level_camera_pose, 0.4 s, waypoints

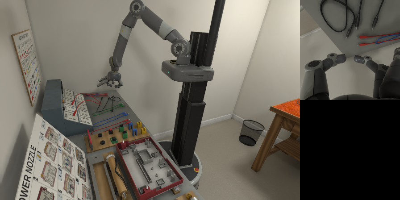R -297 515 1332, -18 90 40, -98 -16 -9, 20, tips 0 -23 158, 30 125 157, 0 21 160, -30 125 157. Base. Camera 609, 3 43 90, 100 -6 0
R426629583482590540402484491020t500500500i500500500m500500500r500500500 B500500500

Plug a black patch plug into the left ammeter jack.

R424636576500585552404485525020
